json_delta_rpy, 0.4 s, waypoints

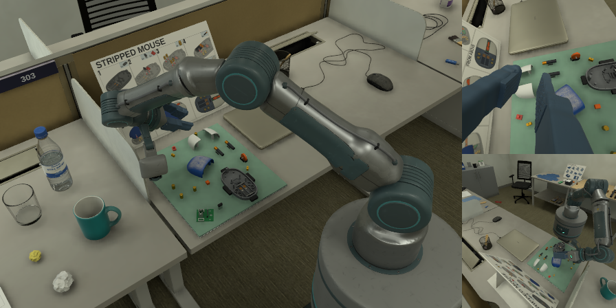R 614 187 161, 7 -77 -63, -87 26 -42, 25. Base. Camera -283 645 981, 60 -41 -69, -58 -81 -3

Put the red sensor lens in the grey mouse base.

{"arm": {"position": {"x": 33.4, "y": -1.3, "z": -17.0}, "rotation": {"roll": -10.5, "pitch": 6.8, "yaw": 29.5}}, "base": {"forward": 0.0, "left": 0.1, "turn_left": 0.0}}
